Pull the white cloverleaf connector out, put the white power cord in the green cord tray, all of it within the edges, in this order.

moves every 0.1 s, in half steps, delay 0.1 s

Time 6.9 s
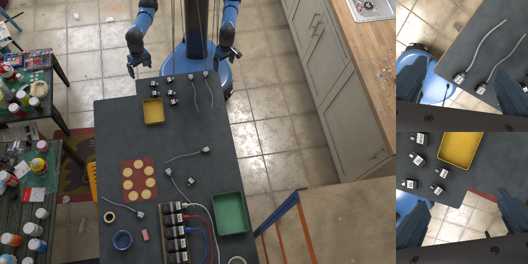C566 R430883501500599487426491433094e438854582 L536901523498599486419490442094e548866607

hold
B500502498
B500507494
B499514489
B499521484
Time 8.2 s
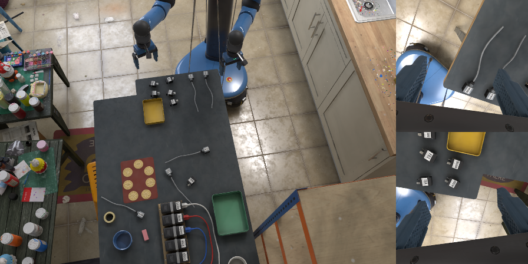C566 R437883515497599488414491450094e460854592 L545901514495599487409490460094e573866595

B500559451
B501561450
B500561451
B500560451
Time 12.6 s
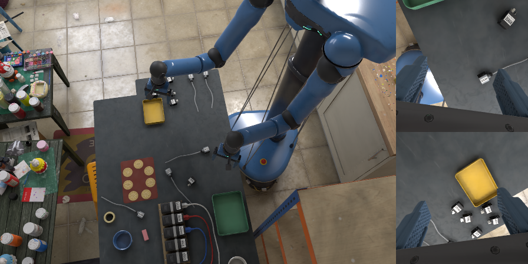C566 R453883460490599493403491522094e524854502 L533902387487599494406490532094e609866427

B509510496
B505506498
hold
hold
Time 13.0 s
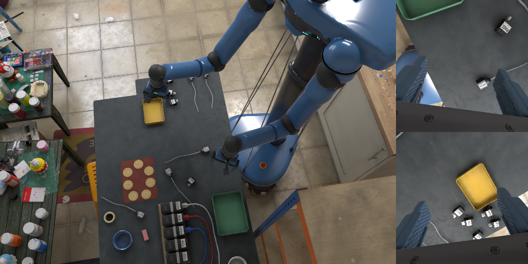C566 R452883457490599494403491523094e524854497 L531902383487599494406490533094e607866421

hold
hold
hold
hold
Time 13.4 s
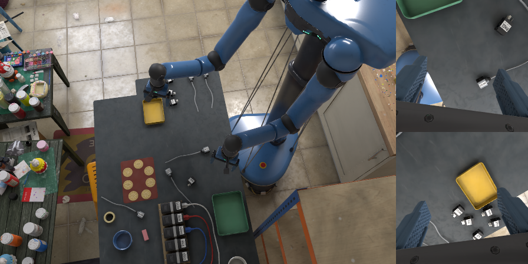C566 R453883458489599493403491523094e524854497 L531901383487599494406490533094e607866421

R500502498 L500502498
R500510500e500512500 L500510500e500512500
R500526502e500528500 L500526502e500528500
R500540502e500540500 L500540502e500540500
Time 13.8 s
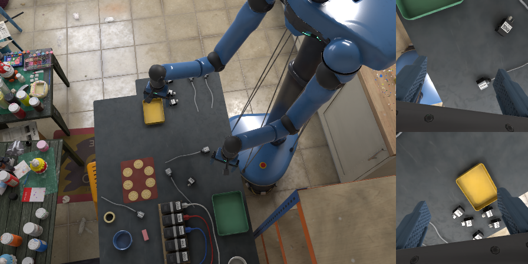C566 R452885457489599493403491523094e524855497 L531904383487599494406490533094e607867421

R500550500e502544502 L500550500e502542502
R500552500e504544502 L500552500e502542502
R500544500e502542500 L500544500e502540500
R500536500e500540500 L502538500e500540500
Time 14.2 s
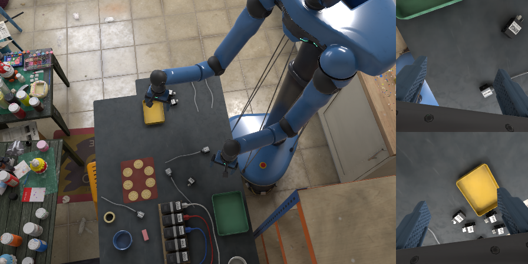C566 R452896458490599493403491523094e524864498 L531914383487599494406490533094e607876421

R500536500e500540500 L502538500e500540500
R500538500e500540500 L500538500e500540500
R500536500e500540500 L500534500e498540500
R500524500e496536498 L500524500e496538498
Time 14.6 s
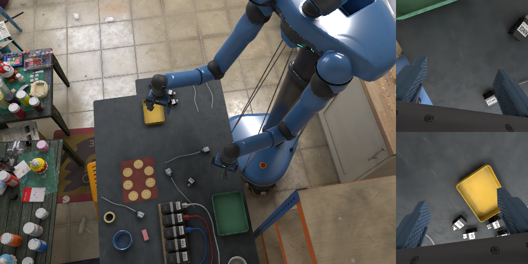C566 R452904458489599493403491523094e524873498 L531923383487599494406490533094e607885421

hold
hold
hold
hold
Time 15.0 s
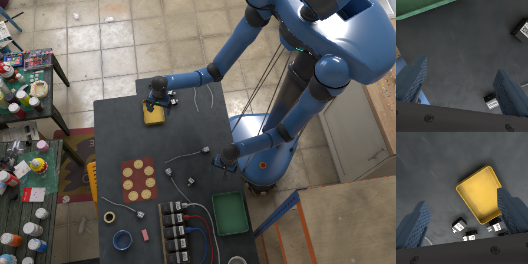C566 R452906457489599493403491523094e524877497 L531925383487599494406490533094e607890421

hold
L495498492487494507460
L490496481470486517460
L489484473457482527460
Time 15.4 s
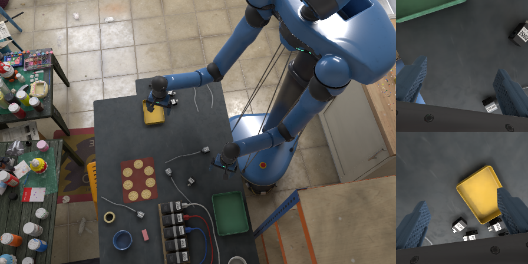C566 R452906457490599493403491523094e524877497 L530925382484598486405489531094e608890422

L488470465445482536500
L486458461440486540460
L488452461440492542469
L486454459440500542500
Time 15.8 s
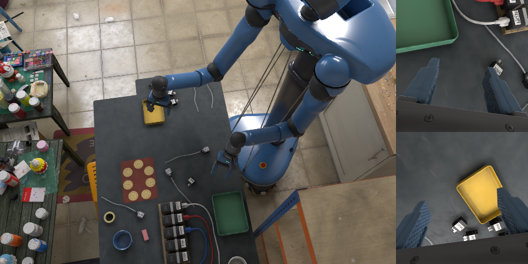C566 R452906458489599493403491523094e524877497 L527918374464577447407475527055e620892428

L484458459438506541500
L482462464439514536500
L481464468443522532500
L481470470448530525500
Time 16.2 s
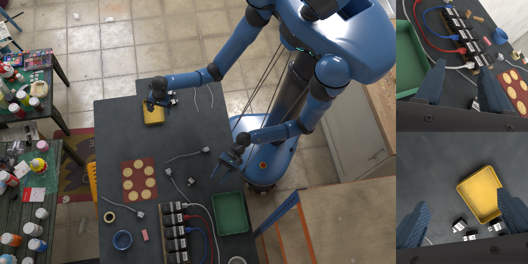C566 R452906458490599493403491523094e524877497 L524908365443534425419465546046e633891432

L481476474454536519500
L483486476463540508500
L484492478472540499500
L488492483482530498500
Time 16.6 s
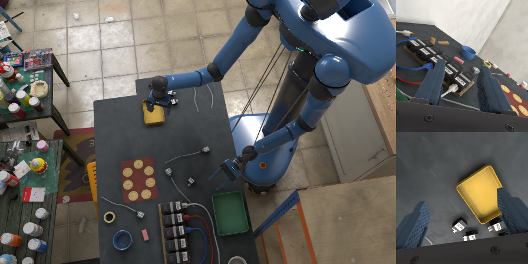C566 R452906458489599493403491523094e524877497 L519904360421505438439476576046e635891435

L493500489491520495500
L497504492497514490500
L497504492497514490500
L497504490497514490500
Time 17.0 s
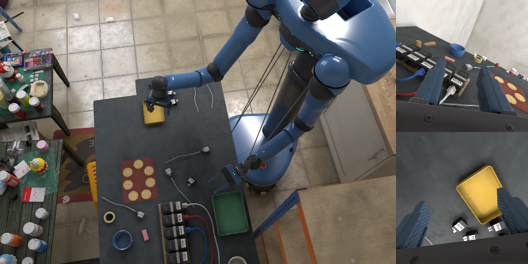C566 R452906458489599493403491523094e524877497 L518904357413504451451484586046e632891435

L495502490497514492500
L491506489496522482500
L486516483496532466500
L486526479501536452500
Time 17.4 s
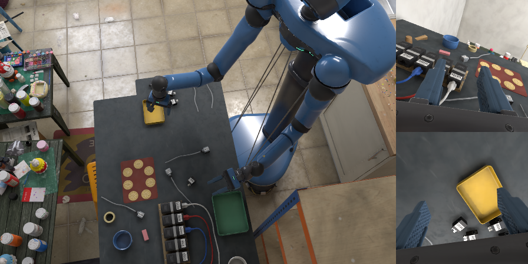C566 R452906458489599493403491523094e524877497 L516905355408514464463492593046e628892433

L488534479504534441500
L496530480506524445500
L504520481507512455500
L505510487503504472500
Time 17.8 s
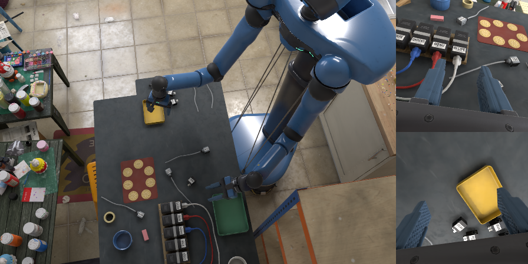C566 R452906457489599493403491523094e524877497 L514912350415550485482499598046e617891421

L504502496501502488500
hold
hold
L498498500
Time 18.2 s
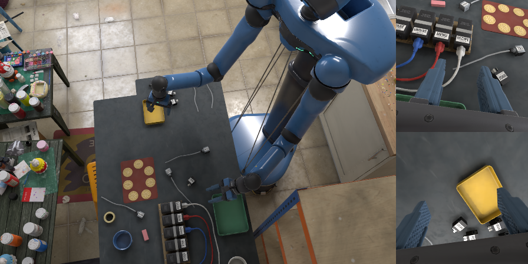C566 R452906458489599493403491523094e524877497 L515913349419558486483500599046e614890417

hold
hold
L498498502
hold
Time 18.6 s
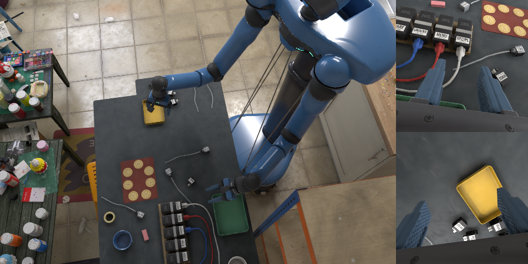C566 R452906458490599493403491523094e524877497 L515913349419558486483500599046e614890417

hold
hold
L488514497
L471532493
L455550491
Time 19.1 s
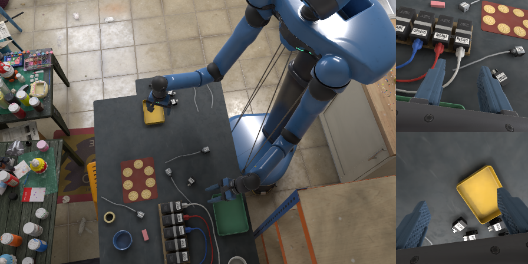C566 R452906458489599493403491523094e524877497 L513914349419558486483500599046e613890417

L447560489
L443564490
L445564490
L451558491
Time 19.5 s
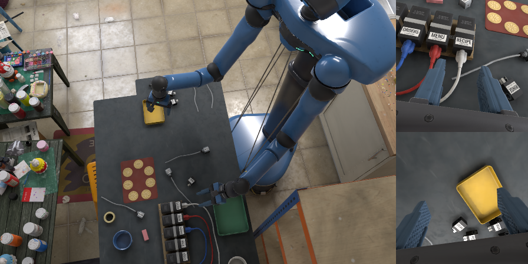C566 R452906458489599493403491523094e524877497 L502926347419558487484500599046e606888411

L459548492
L469534495
L482522498
L492510499
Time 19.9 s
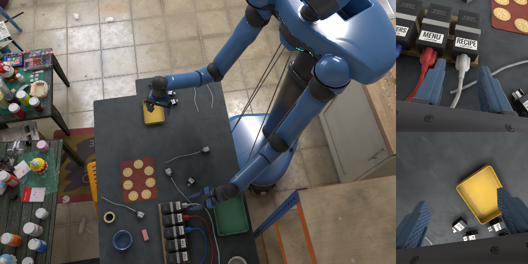C566 R452906458489599493403491523094e524877497 L492937345419557487484500599046e597884405

hold
hold
hold
hold
hold
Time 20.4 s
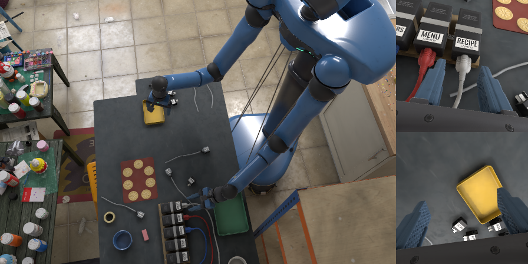C566 R452906458490599493403491523094e524877497 L491938345419558486483500599046e596883404

L502500500
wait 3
L496506500500500500497
L492514499
L486520497
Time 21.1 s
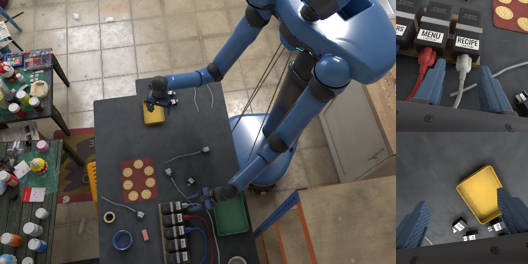C566 R452906458489599493403491523094e524877497 L491939345419558486483500599046e596883404

L484524498
L482522498
L484518498
L488510497
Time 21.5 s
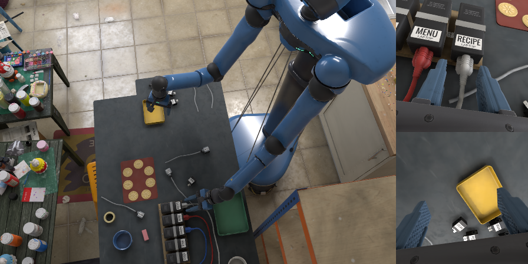C566 R452906458489599493403491523094e524877497 L488944344419558487483500599043e591880401

L492506497
L494502499
L496502500
hold
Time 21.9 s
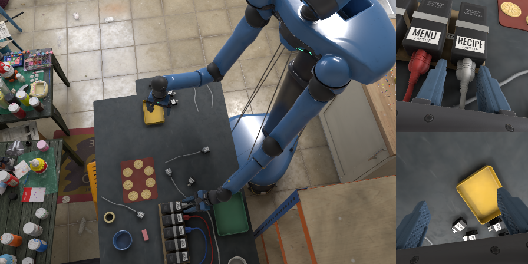C566 R452906458489599493403491523094e524877497 L485946344419558486483500599043e588878399

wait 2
L500498500500500500460
L500498500500500500460
L500500500500500500460
hold
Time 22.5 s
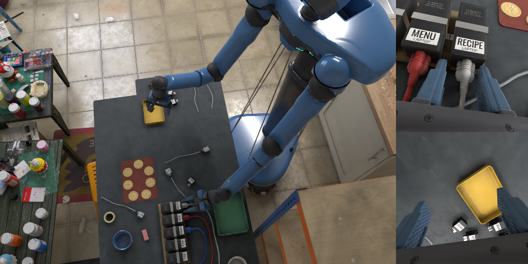C566 R452906458489599493403491523094e524877497 L485946344419558486483500599039e588878398

L500498500500500500468
hold
hold
hold
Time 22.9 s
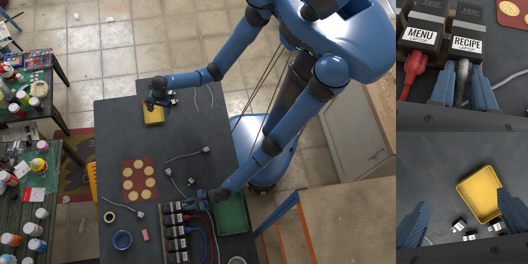C566 R452906458490599493403491523094e524877497 L485946345419558487484500599023e588878399

hold
L501498494
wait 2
L506498495
L512498495
L514498497
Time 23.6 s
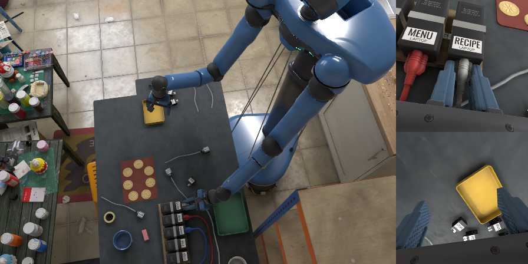C566 R452906458490599493403491523094e524877497 L485946345419558487484500599023e588878399

L518498498
L520498498
L522498498
L524498499
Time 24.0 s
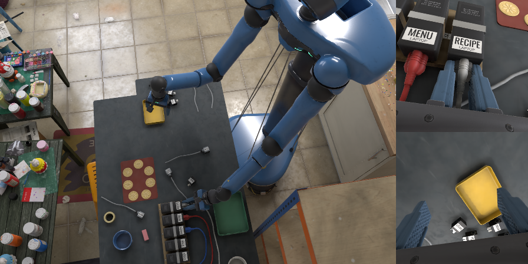C566 R451907458490599493403492523094e524877497 L485946345419558487484500599023e589879399

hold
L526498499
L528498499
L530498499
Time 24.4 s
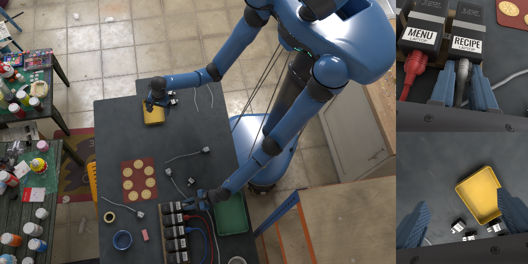C566 R451907458490599493403492523094e524877497 L485946345419558487484500599023e589879399

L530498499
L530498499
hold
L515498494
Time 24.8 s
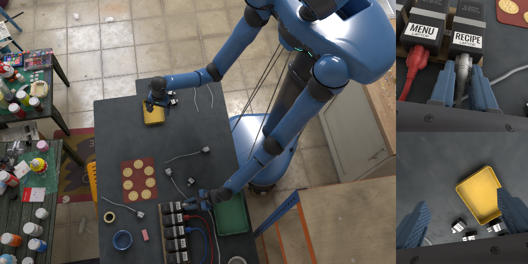C566 R452907457490599493403492523094e524877497 L488946345419558488485500599023e591880401

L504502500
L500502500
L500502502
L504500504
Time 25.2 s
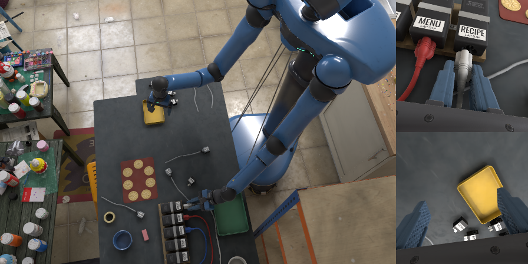C566 R453906457489599493403491523094e524877497 L491946344419558486483500599025e593881401

L506498503
hold
hold
hold
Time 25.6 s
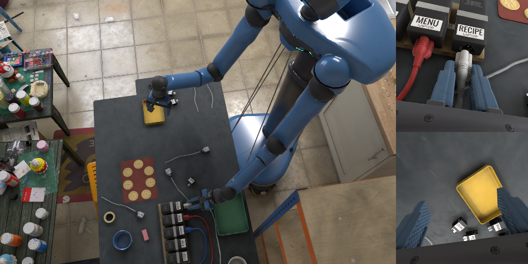C566 R452906458489599493403491523094e524877497 L491946345419558486483500599023e593881402

L500500500
R502500498500498500460 L500496500
R509500489498492502460 L504486500
R516500478494484505460 L510474497
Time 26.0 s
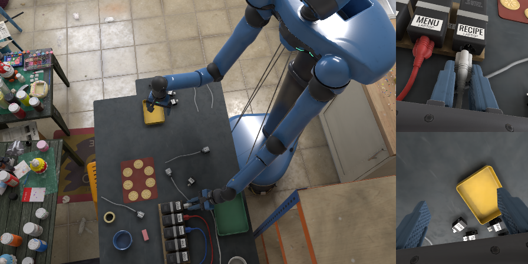C566 R452906457490599493403491522094e524877497 L491946345419558487483500599023e593882402

R525504467491476507500 L511456489
R530510461489470507460 L508440477
R536514456489468507460 L504426463496496504500
R536512456489468509460 L499416454493494509500
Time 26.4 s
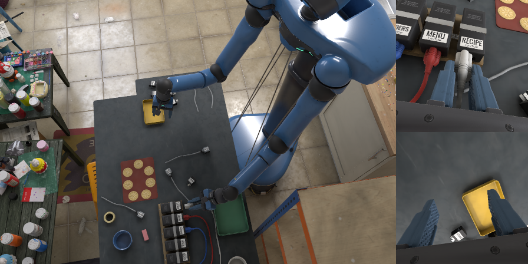C566 R457908451487598485401488506063e528880498 L493937342419558486483500599023e596883403

R538512458487470509460 L497412450491494509500
R540512458487470509460 L494410446491494509500
R544510459487468511460 L491412449491494509500
R546510461487468511500 L489412449491494509500
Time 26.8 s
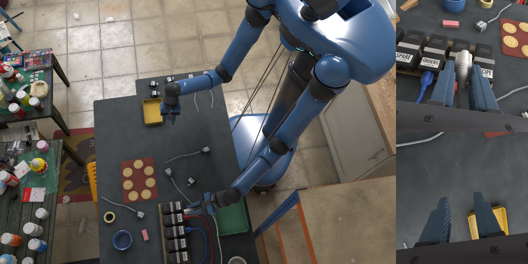C566 R466911441485595473403480484027e536883499 L492918331417551479479505598023e597882401

R546510463487470509500 L489410449491494509500
R548510463487472511500 L489412451493494509500
R551510465485470512500 L487412453493494509500
R553510466485470512500 L487408453491494509500
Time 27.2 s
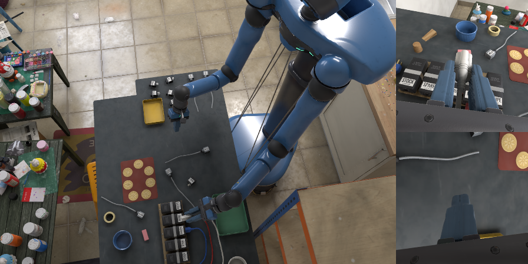C566 R476913432484591461412470465000e544887502 L490899320415544473474509596023e593879395

R555508468485472514500 L489408455491494509500
R555508472485472514500 L489408457493494509500
R556508474485472514500 L488408459491494509500
R558510476485474514500 L488406461489494507500
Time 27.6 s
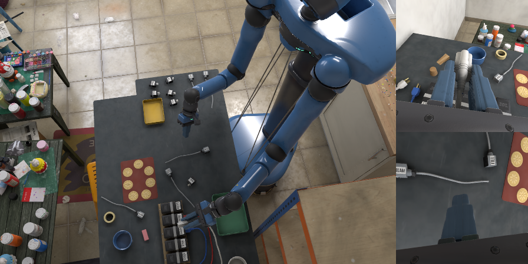C566 R488915425486584448425457450000e552889508 L487879310413537466469513594023e589874389

R560508478483474514500 L490404465486494505500
R560508482484474516500 L491402467485496506500
R563506483484476516500 L491402469485496506500
R563506487482476516500 L493402473485494506500
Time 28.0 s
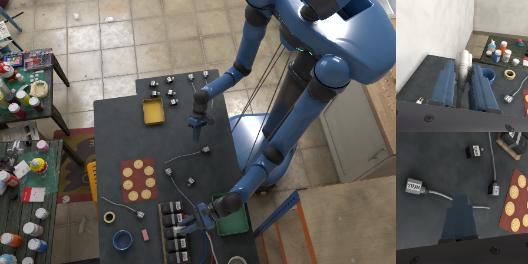C566 R501917420488576436442443443000e561891515 L484858302413529460465520591023e585868383

R563504491482476518500 L493402475483494506500
R564504493482478518500 L494400477483494506500
R562504498482480518500 L494398479485494506500
R561502502482480520500 L494398481485496506500
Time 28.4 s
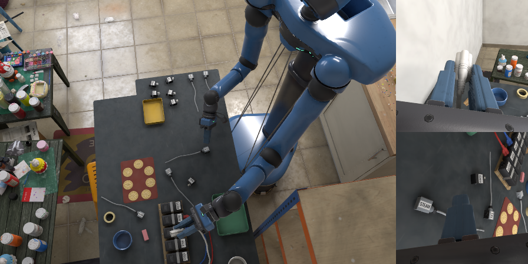C566 R515918418491565425461428442000e569892524 L483836296414520453460530587023e580860378

R561500506482482520500 L494400481483496506500
R561498510482484520500 L494402483483494506500
R558496516482484522500 L497420488
R554496518482486522500 L501442492
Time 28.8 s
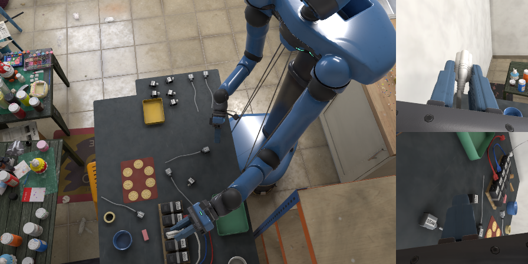C566 R528918419493553416480417449000e576890535 L481814292415510448455538581023e575852373

R542500518486490518500 L505454491
R530504515489494511500 L505456491
R515502508 L503456492
R506502501498498502500 L501458494
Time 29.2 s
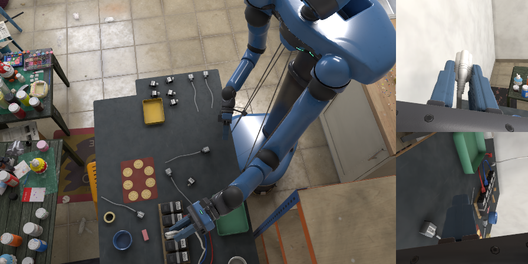C566 R537918423493543410496410457000e581887545 L482803290415509448455539580023e573845369

L501460494
R500500500 L503460494
L503462494
L504462496
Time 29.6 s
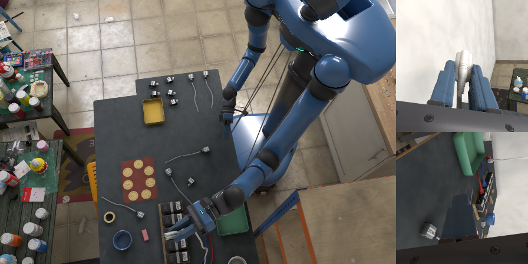C566 R538919423493542410497409458000e581887546 L482794288415509448455539580023e572839366

L504464496
L504466496
L502470496
L502470500
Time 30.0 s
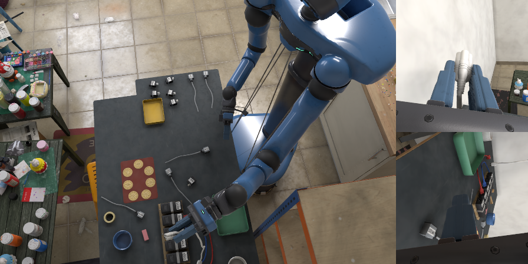C566 R538918423493542410497409458000e581887546 L483786287415509448455539580023e571834364

L510470521500502500500
L519468548498504500500
L530470579500510500500
L541472604500516500500
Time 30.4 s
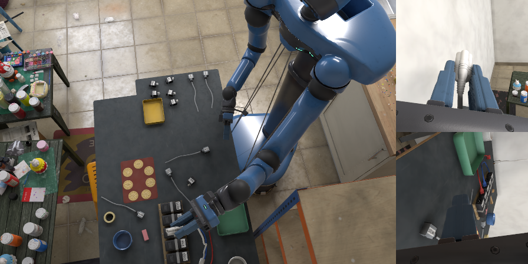C566 R538919423493542410497409458000e581887546 L485780291414509449456539581023e570833364

L548484618500522500500
L551494619500526500500
L555498619500530500500
L557500619500532498500
